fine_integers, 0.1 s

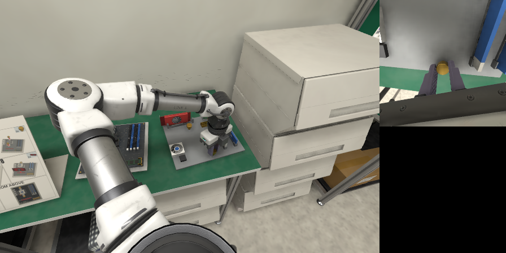R 646 -143 35, 0 0 -100, 53 -85 0, 22. Base. Camera 250 -8 597, 69 -7 -72, -10 -99 0
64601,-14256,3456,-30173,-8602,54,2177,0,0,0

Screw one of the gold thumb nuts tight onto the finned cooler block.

64622,-14057,4456,-30136,-8734,55,0,3,2,0
